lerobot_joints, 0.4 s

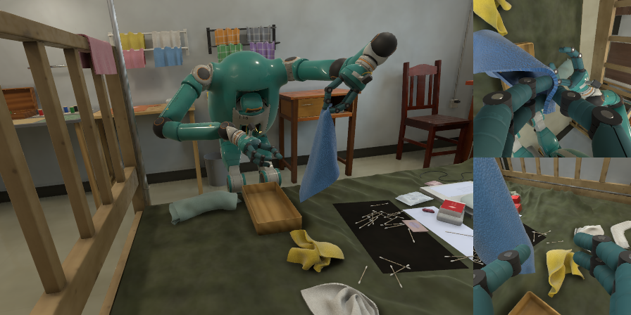R joints 61 52 -44 111 1 -34 146, 628 -71 292, 81 50 -30, 53 -85 1, 47, tips 0 -33 146, 12 31 147, -12 31 147. L joints 111 42 -35 39 100 -100 105, 674 104 458, -13 -66 -74, -13 -73 67, 0, tips 0 7 146, 12 -8 148, -12 -9 148. Torso joints 301. Base. Camera 1448 -365 597, -93 19 -32, 22 97 -6
{"right_j1.pos": 60.5, "right_j2.pos": 52.3, "right_j3.pos": -43.9, "right_j4.pos": 111.3, "right_j5.pos": 0.7, "right_j6.pos": -34.5, "right_j7.pos": 146.1, "right_grip.pos": 37, "right_thumb_x.pos": 0.0, "right_thumb_y.pos": -32.6, "right_thumb_z.pos": 145.7, "right_index_x.pos": 11.5, "right_index_y.pos": 31.2, "right_index_z.pos": 146.8, "right_middle_x.pos": -11.5, "right_middle_y.pos": 30.9, "right_middle_z.pos": 146.8, "left_j1.pos": 111.3, "left_j2.pos": 41.6, "left_j3.pos": -35.4, "left_j4.pos": 39.0, "left_j5.pos": 100.4, "left_j6.pos": -100.2, "left_j7.pos": 105.0, "left_grip.pos": 0, "left_thumb_x.pos": 0.0, "left_thumb_y.pos": 6.7, "left_thumb_z.pos": 146.2, "left_index_x.pos": 11.5, "left_index_y.pos": -8.0, "left_index_z.pos": 148.1, "left_middle_x.pos": -11.5, "left_middle_y.pos": -8.9, "left_middle_z.pos": 148.4, "t1.pos": 300.6, "forward.pos": 0.0, "left.pos": 0.0, "turn_left.pos": 0.0}

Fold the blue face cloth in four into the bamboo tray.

{"right_j1.pos": 60.6, "right_j2.pos": 52.3, "right_j3.pos": -43.9, "right_j4.pos": 111.3, "right_j5.pos": 0.7, "right_j6.pos": -34.5, "right_j7.pos": 146.1, "right_grip.pos": 37, "right_thumb_x.pos": 0.0, "right_thumb_y.pos": -32.7, "right_thumb_z.pos": 145.6, "right_index_x.pos": 11.5, "right_index_y.pos": 31.2, "right_index_z.pos": 146.9, "right_middle_x.pos": -11.5, "right_middle_y.pos": 31.2, "right_middle_z.pos": 146.8, "left_j1.pos": 111.3, "left_j2.pos": 41.7, "left_j3.pos": -35.4, "left_j4.pos": 39.0, "left_j5.pos": 100.4, "left_j6.pos": -100.2, "left_j7.pos": 105.0, "left_grip.pos": 0, "left_thumb_x.pos": 0.0, "left_thumb_y.pos": -4.7, "left_thumb_z.pos": 141.2, "left_index_x.pos": 11.5, "left_index_y.pos": 2.2, "left_index_z.pos": 143.8, "left_middle_x.pos": -11.5, "left_middle_y.pos": 2.8, "left_middle_z.pos": 143.2, "t1.pos": 300.6, "forward.pos": 0.0, "left.pos": 0.0, "turn_left.pos": 0.0}
